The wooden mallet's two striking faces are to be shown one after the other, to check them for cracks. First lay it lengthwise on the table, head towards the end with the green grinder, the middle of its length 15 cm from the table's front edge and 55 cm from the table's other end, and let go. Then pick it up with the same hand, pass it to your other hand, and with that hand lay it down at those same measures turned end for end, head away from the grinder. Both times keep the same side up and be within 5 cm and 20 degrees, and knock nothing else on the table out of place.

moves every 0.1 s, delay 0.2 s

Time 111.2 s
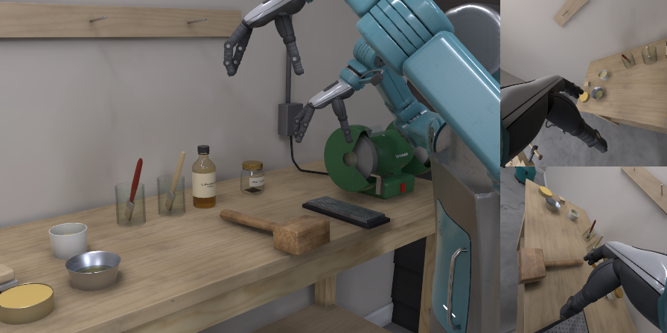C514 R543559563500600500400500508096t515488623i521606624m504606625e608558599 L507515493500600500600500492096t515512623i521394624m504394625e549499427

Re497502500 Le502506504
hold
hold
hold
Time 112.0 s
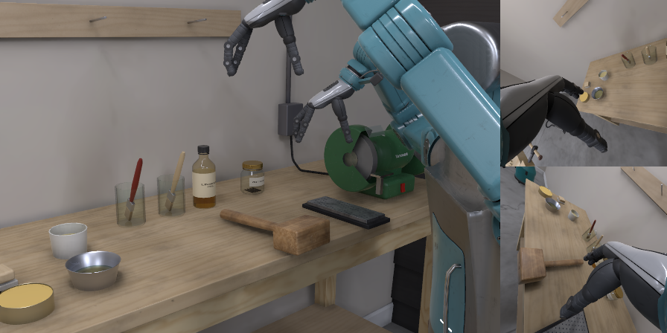C514 R543559563500600500400500508096t515488623i521606624m504606625e607560599 L507515493500600500600500492096t515512623i521394624m504394625e550503430

R483508474502514498500t500501501i500499501m500498500
R481511472503515497500m500499500
R479513470503516497500
R479517469503516497500
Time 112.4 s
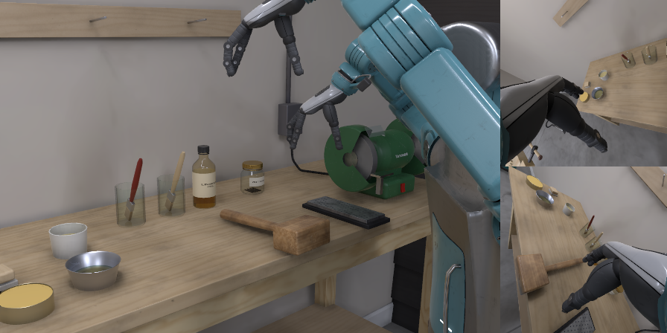C514 R537562555503600503403503524089t515497625i521600626m504602626e604543598 L507515493500600500600500492096t515512623i521394624m504394625e550503430

R479522469503516498500t500499500e461450467
R480526471502516498500
R481528473502516498500
R487531480503516498500e456484466
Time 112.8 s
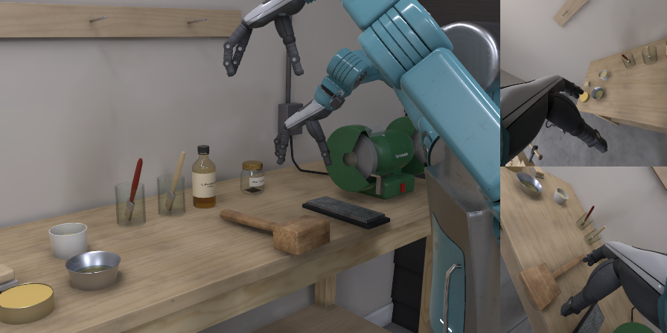C514 R529569542509599507412505547096t515490624i521601626m504603626e591518586 L507515493500600500600500492096t515512623i521394624m504394625e550503430

R492533486502514498500e459501478
R497530494501511498500e467513490
R500524498501509499500e476515496
R501514500501505500500e487511499
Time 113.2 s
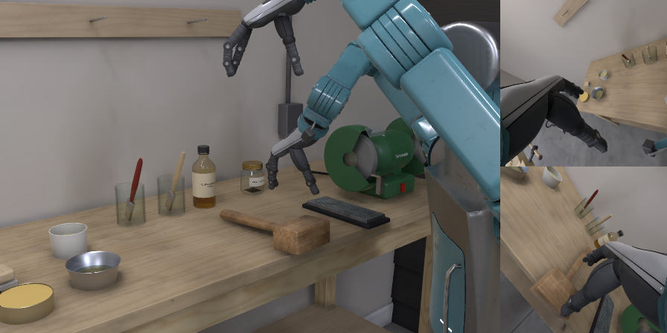C514 R523582533515599508425506566096t515490624i521601626m504603626e572511573 L507515493500600500600500492096t515512623i521394624m504394625e550503430

hold
R500500500
hold
R500501500
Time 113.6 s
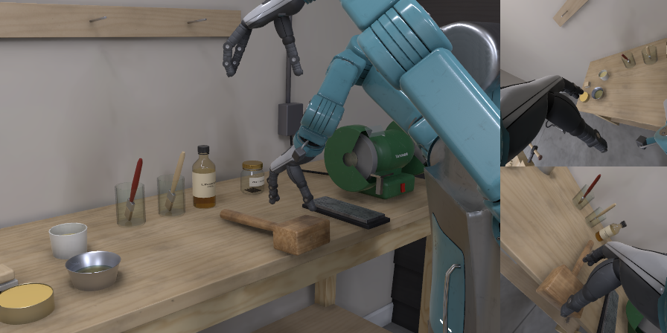C514 R523589533517598508431506572096t515491624i521601626m504603626e565515572 L507515493500600500600500492096t515512623i521394624m504394625e550503430

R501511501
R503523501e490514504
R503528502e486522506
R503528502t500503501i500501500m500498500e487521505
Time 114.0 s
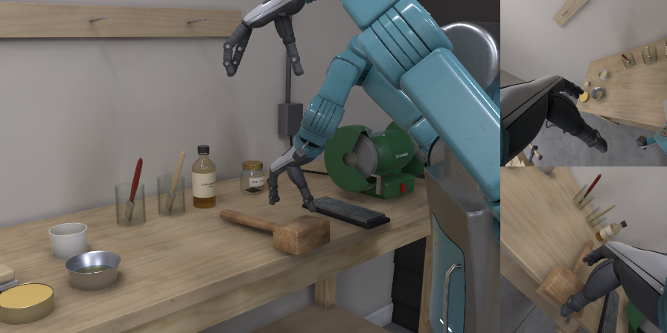C514 R523589533517598508430506572096t515490624i521601626m504603626e565516572 L507515493500600500600500492096t515512623i521394624m504394625e550503430

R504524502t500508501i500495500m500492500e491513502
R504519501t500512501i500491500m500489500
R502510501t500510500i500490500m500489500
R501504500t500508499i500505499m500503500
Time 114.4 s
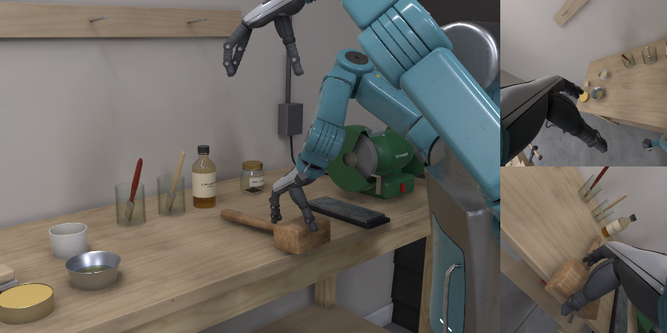C514 R525602534517598508431506572092t515494625i521600626m504601626e560523574 L507515493500600500600500492096t515512623i521394624m504394625e550503430

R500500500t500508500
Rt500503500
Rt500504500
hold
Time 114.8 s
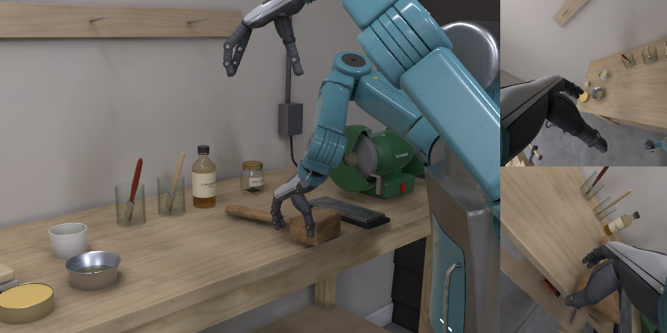C514 R525605534517598508430506572077t515506625i521599625m504597626e559524573 L507515493500600500600500492096t515512623i521394624m504394625e550503430

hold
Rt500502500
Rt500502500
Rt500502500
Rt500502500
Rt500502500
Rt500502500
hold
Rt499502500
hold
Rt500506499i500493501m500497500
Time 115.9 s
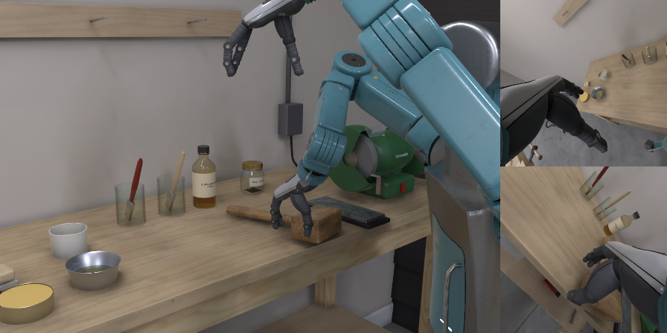C514 R525605534517598508430506572072t515513625i521601625m504600626e559524573 L507515493500600500600500492096t515512623i521394624m504394625e550503430

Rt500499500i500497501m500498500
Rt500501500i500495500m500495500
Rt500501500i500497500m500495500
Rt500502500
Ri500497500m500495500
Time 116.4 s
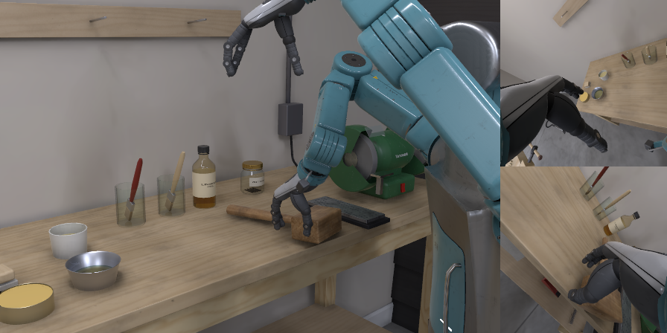C514 R525605534517598508430506572066t515515625i521596626m504596625e559524573 L507515493500600500600500492096t515512623i521394624m504394625e550503430

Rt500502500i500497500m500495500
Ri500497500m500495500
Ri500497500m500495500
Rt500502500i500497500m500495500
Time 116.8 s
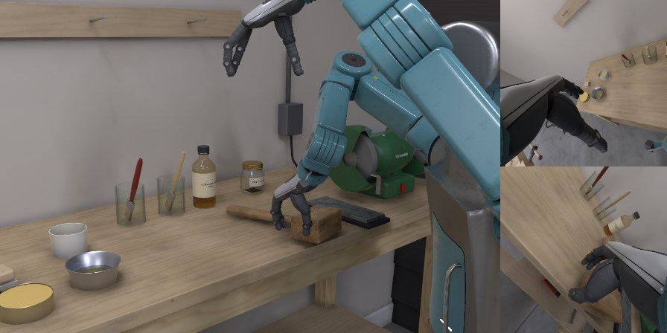C514 R525605534517598508430506572059t515517624i521592626m504591625e559524573 L507515493500600500600500492096t515512623i521394624m504394625e550503430

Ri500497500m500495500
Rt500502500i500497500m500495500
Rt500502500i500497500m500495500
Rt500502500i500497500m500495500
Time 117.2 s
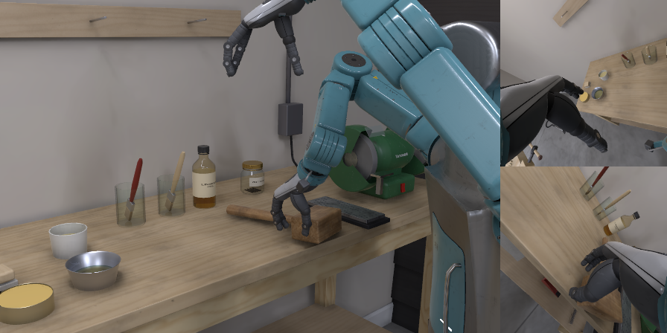C514 R525605534517598508430506572052t515519624i521588626m504584626e559524573 L507515493500600500600500492096t515512623i521394624m504394625e550503430

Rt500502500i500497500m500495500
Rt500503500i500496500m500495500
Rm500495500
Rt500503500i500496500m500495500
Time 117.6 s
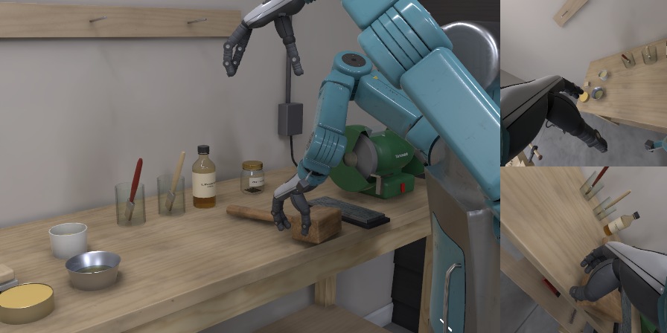C514 R525605534517598508430506572045t515521624i521585626m504578626e559524573 L507515493500600500600500492096t515512623i521394624m504394625e550503430

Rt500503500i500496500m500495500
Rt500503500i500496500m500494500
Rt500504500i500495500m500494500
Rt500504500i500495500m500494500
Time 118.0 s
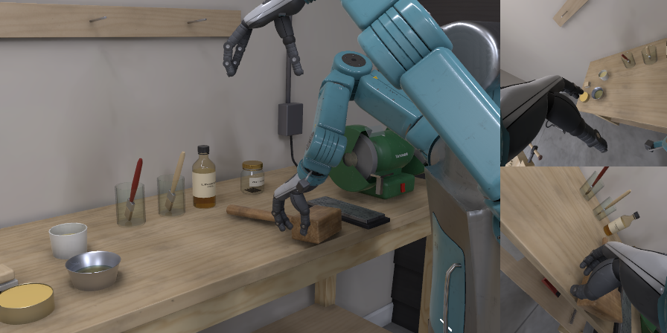C514 R525605534517598508430506572036t515524625i521580626m504572626e559524573 L507515493500600500600500492096t515512623i521394624m504394625e550503430

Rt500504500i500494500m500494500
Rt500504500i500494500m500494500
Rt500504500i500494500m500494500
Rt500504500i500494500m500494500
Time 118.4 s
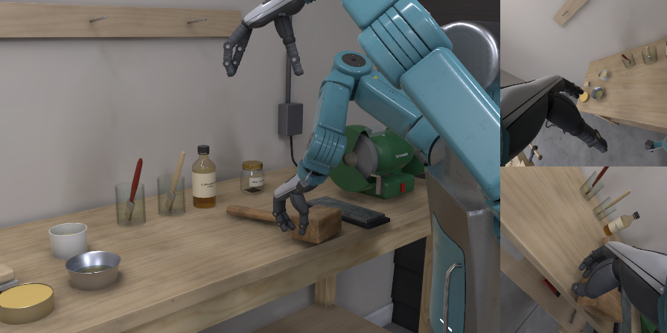C514 R525605534517598508430506572027t515528625i521575626m504565626e559524573 L507515493500600500600500492096t515512623i521394624m504394625e550503430

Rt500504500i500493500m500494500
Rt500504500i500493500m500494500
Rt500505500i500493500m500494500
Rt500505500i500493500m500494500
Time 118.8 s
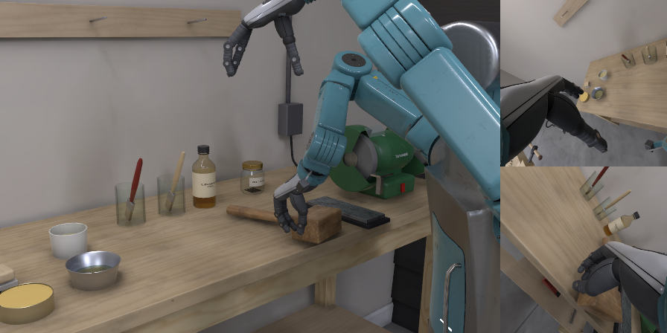C514 R525605534517598508430506572013t515533625i521566626m504557626e559524573 L507515493500600500600500492096t515512623i521394624m504394625e550503430

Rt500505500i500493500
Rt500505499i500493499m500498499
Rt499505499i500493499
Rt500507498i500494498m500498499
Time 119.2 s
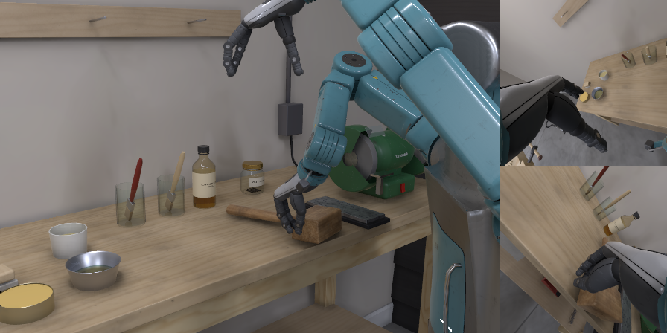C514 R525605534517598508430506572000t516539625i521557626m504550626e559524573 L507515493500600500600500492096t515512623i521394624m504394625e550503430

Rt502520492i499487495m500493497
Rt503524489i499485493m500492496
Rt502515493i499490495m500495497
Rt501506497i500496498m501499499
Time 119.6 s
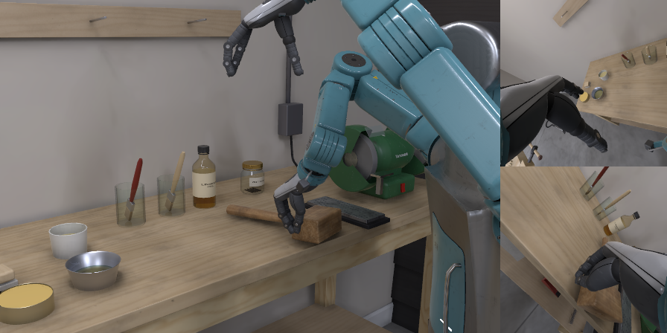C514 R525605534517598508430506572000t515544623i521552625m504548625e559524573 L507515493500600500600500492096t515512623i521394624m504394625e550503430

R500498500t500500499i500499500m501501501
R498489499t500488503i501511503m500513504
R497478500t499464504i502533504m499533505
R502474507500498500500t500451501i500545500m500551500
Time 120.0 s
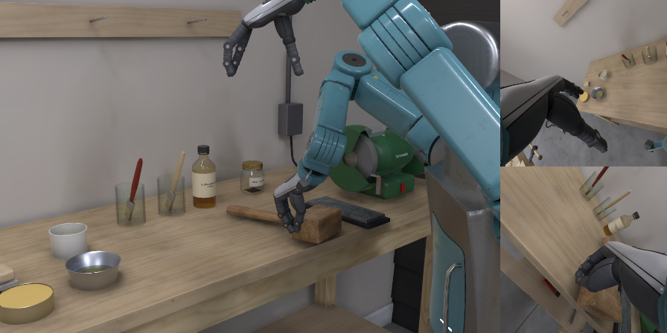C514 R525604534517598508430506572000t515543623i521554625m504549625e559524573 L507515493500600500600500492096t515512623i521394624m504394625e550503430

R508476515500495499500t500458498i499539497
R515481525500492499500t501475496e537508530
R519486530500491500500m500509498e544518536
R518490527500492500500t500497499i500502499e540522531
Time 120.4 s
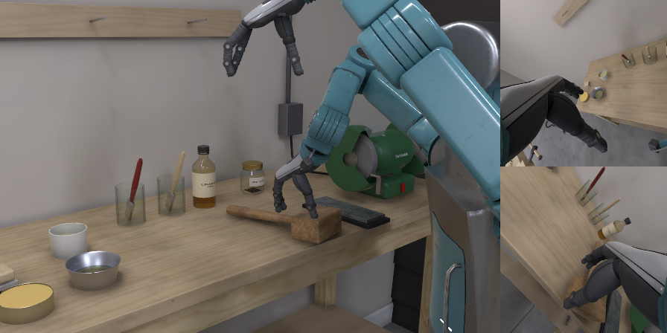C514 R527594538517598508427506568087t515496625i522599626m504598627e566521577 L507515493500600500600500492096t515512623i521394624m504394625e550503430

R514492521500494499500t500499500
R507496512
R502499504501499500500
hold
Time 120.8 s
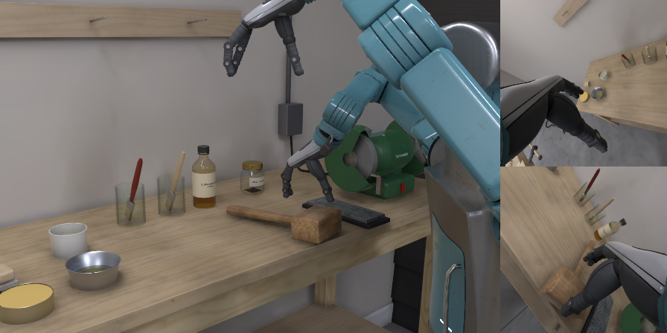C514 R534589548516598509420507560096t515490624i521603625m504603626e583529590 L507515493500600500600500492096t515512623i521394624m504394625e550503430

R500500499500500500500
hold
R499501500i500500501e499498500 L500501500e499498498
Re498494499 L499501500e497495495
R500501500e498489499 L499501500e496491493
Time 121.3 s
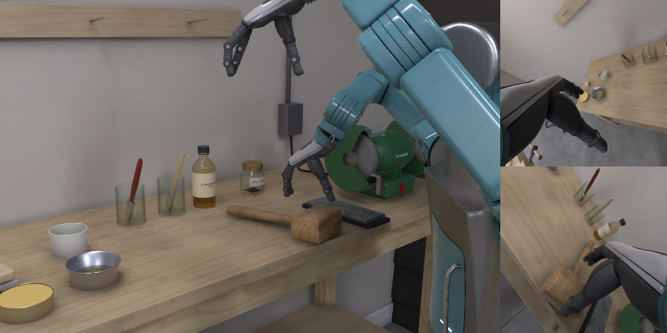C514 R534589549516598510420507560096t515490624i521604625m504603626e585530591 L507515493500600500600500492096t515512623i521394624m504394625e550503430

R501501500e498487498 Le496488492
R501501500e498486498 Le496488492
R501500500e498487498 L500500500e497488493
Re498488499 Le497489494
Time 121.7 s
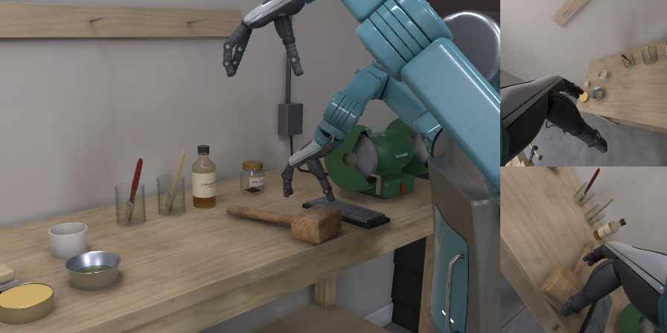C514 R534590549516598510420507560096t515490624i521603625m504603626e584526590 L507515493500600500600500492096t515512623i521394624m504394625e549499427

L500499500
R500500500e499495499 Le499496498
hold
hold
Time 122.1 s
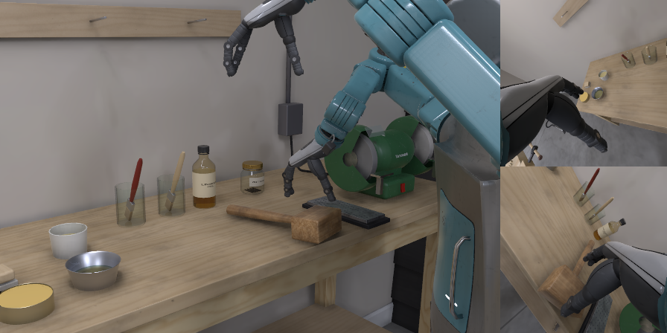C514 R534589549516598510420507560096t515490624i521603625m504603626e583521590 L507515493500600500600500492096t515512623i521394624m504394625e548495425

hold
hold
R498503498504499498500 L500500500
R497507496508499495500
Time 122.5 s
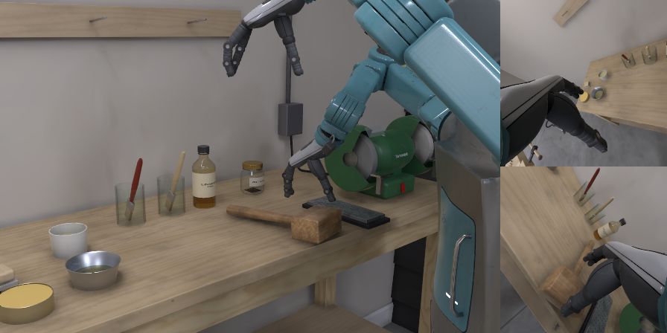C514 R534590549516598510420507560096t515490624i521603625m504603626e583521590 L507515493500600500600500492096t515512623i521394624m504394625e548495425

R498513496510499493500
R500518498508499494500
R503522502505500497500
R505524505502500499500t500505501i500495501m500498500
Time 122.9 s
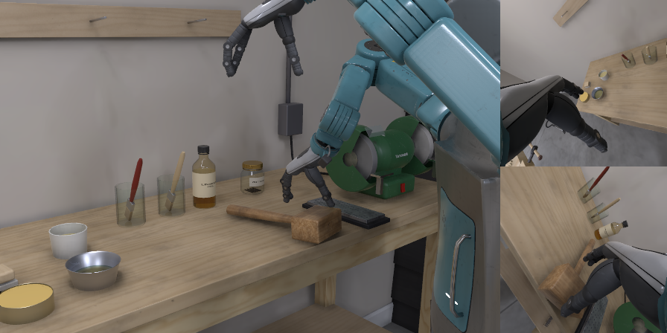C514 R533594548523595521420506559096t515490624i521603625m504603626e575517584 L507515493500600500600500492096t515512623i521394624m504394625e548495425

R506522505t500511501i500490501m500492500
R505518505500500500500t500513500i500487500m500489499
R503510503t500511500i500490500m500489500
Rt500510500i500491500m500488500
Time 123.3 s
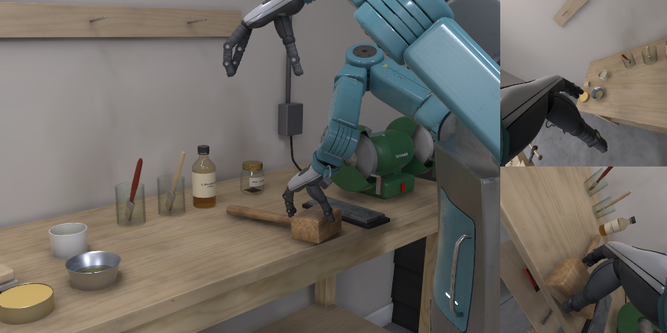C514 R536603550525594524420506559084t515498625i521596626m504599626e569520582 L507515493500600500600500492096t515512623i521394624m504394625e548495425

Rt500499500i500501500m500488500
Rt500501500i500501500m500501500
Rt500517500i500492500m500498500
Rt501535496i499481499m500493499
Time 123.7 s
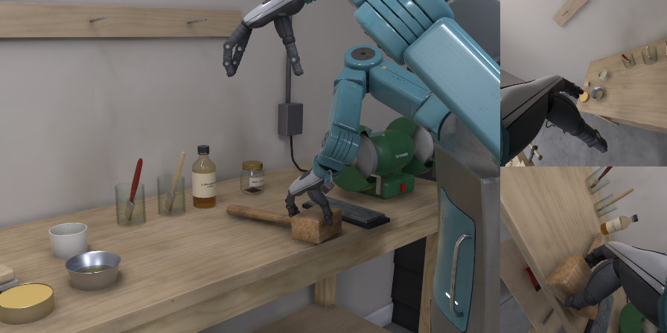C514 R536605550525594524420506559072t515502624i521590626m504588626e569521582 L507515493500600500600500492096t515512623i521394624m504394625e548495425

Rt503544492i499474497m500486498
Rt503541492i499474497
Rt503541492i499473497m500485498
R500500500
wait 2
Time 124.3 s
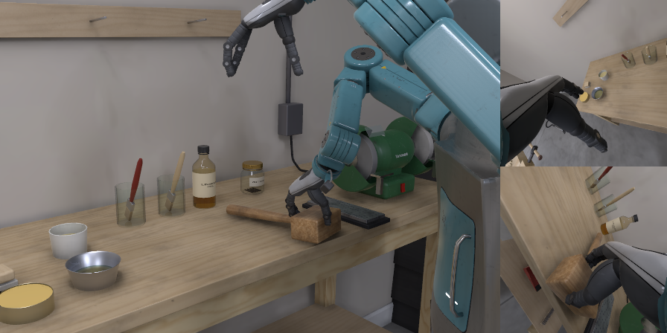C514 R536605550525594524420506559068t515506625i521589626m504590625e569521582 L507515493500600500600500492096t515512623i521394624m504394625e548495425

R499492500500499500500
R499483500500498500500
R496476500500495500500e514493505
R494473500501491500500e517494508
R491474501501486500500e519495508
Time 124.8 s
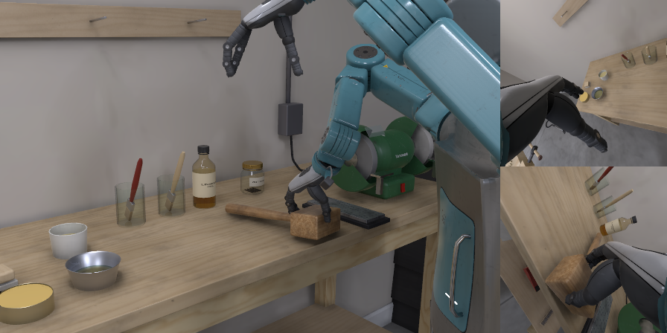C514 R536602550525594524419507558068t516506625i521589626m504589626e571520583 L506515493500600500600500492096t515512623i521394624m504394625e548495425

R490478501501483500500
R489484501501482501500
R488490502500482501500
R489494502500481500500t501541491
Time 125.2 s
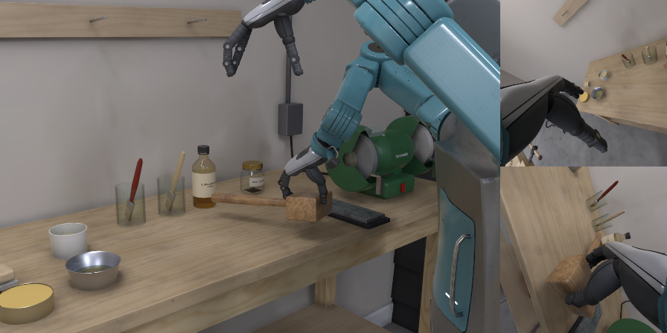C514 R533593551521594527411507545068t516506625i521589626m504589626e579518587 L507515493500600500600500492096t515512623i521394624m504394625e548494425

R489497503501481500500
R489498503501481501500
R489499503500481501500
R489499503500481501500
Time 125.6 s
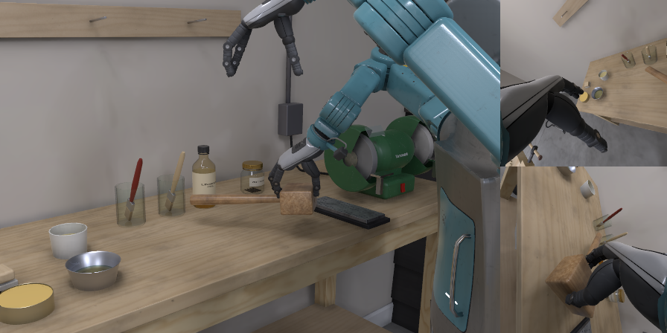C514 R527589552512594533401507516068t515506625i521589626m504590626e586521591 L507515493500600500600500492096t515512623i521394624m504394625e548495425

R489499503500482501500
R489499504500482501500
R489499504500481501500
R489500504501481500500
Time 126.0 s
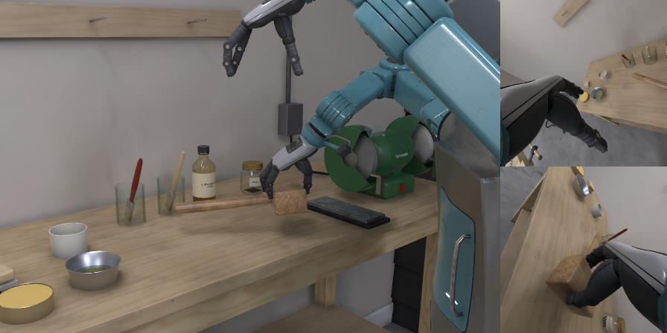C514 R523589554503594534401507491068t514506624i521589626m504590626e592527595 L507515493500600500600500492096t515512623i521394624m504394625e548495425

R489502504501481500500
R489508505500481501500
R489513505500481501500
R490517505500483501500
